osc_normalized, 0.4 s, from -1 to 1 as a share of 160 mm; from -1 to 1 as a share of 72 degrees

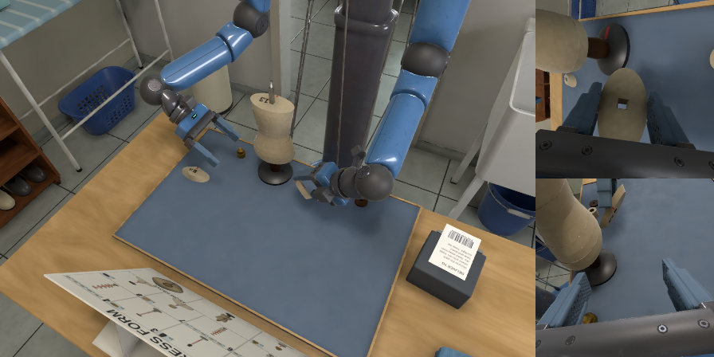R 422 -164 129, 0 83 -55, 100 0 -1, 89. L 399 58 77, -18 -72 -67, 4 67 -74, 56. Base. Camera 930 278 821, -53 -33 -78, -48 88 -5

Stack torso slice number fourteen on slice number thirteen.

[0.000, 0.000, 0.000, 0.000, 0.000, 0.000, -0.90, 0.020, -0.056, 0.034, -0.036, -0.403, -0.316, -0.02, 0.000, 0.000, 0.000]
